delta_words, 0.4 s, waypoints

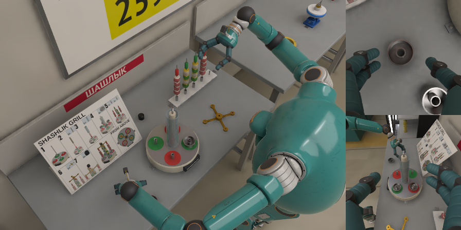R 150 881 933, -62 47 -62, -71 0 71, 74, tips 0 -46 146, 12 44 147, -12 46 146. L -183 1269 567, -13 86 49, 97 0 26, 74, tips 0 45 146, 12 -46 147, -12 -46 147. Base. Camera 1334, 0 80 60, 100 0 0

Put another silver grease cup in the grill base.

R right 0 open 1t500500500i500500500m500501500 L left 4 down 30 away 17 tipaway 0 close 12t500496500i500504500m500504500 B500500500
